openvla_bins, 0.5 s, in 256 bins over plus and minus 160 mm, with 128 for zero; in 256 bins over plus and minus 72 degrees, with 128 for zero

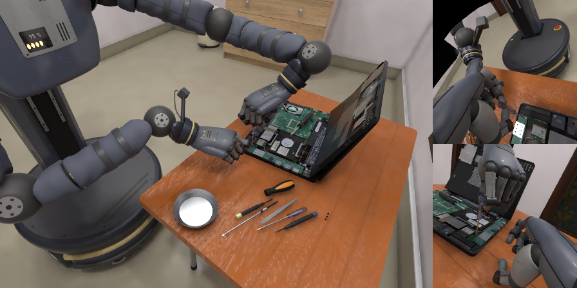R 49 22 655, 44 47 77, 88 -4 -47, 17, tips 17 25 106, 17 69 107, 6 44 74, -10 40 66, -21 40 59. L 104 -52 660, -6 73 68, 97 -11 21, 1, tips 17 -35 106, 18 -56 109, 6 -45 63, -10 -43 56, -22 -42 51. Camera 1003, 3 -74 -68

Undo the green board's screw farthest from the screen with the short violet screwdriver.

128 128 128 128 128 128 46 128 128 128 128 128 128 128 128 128 128 128 128 128 128 128 129 134 133 128 127 129 0 128 128 128 128 128 128 128 128 128 128 128 128 128 128 128
